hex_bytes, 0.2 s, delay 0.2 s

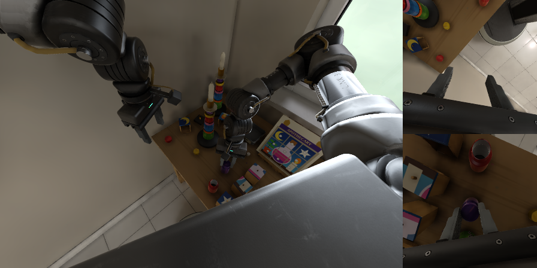R 109 581 261, -5 97 -23, -97 0 23, 32. L -141 342 261, 0 100 0, -35 0 -94, 63. Base. Head -20 54. Camera 660, 0 81 58, 100 0 0

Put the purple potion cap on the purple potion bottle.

800800800800800800FD38008008008008008006D5800800800800800
